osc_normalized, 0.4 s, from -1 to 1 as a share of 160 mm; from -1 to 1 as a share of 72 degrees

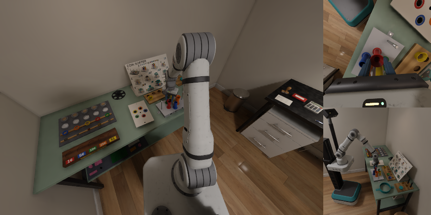R 580 -5 122, 0 0 -100, 52 86 0, 37. Base. Camera -1 139 748, 63 -9 -77, -14 -99 0

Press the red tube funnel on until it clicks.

[0.000, 0.000, -0.070, 0.000, 0.000, 0.000, 0.32, 0.000, 0.000, 0.000]
